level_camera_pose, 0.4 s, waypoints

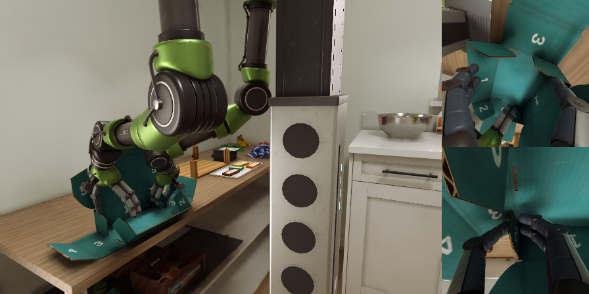R -224 368 947, -27 92 28, -59 8 -81, 14, tips 0 -16 146, 12 14 146, -12 15 147. L -312 317 750, 16 98 13, -92 10 37, 120, tips 0 69 145, 12 -67 147, -12 -67 147. Base. Camera 407, -1 18 98, 100 3 0
R444592487473592528441508419014t500500500i500500500m500500500 L422579437516598513408510537120t500500500i500500500m500500500 B500500500

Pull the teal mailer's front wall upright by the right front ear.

R446585485475593527442508419018t500498500i500503501m500502500 L423581437520597511408515537117t500497502
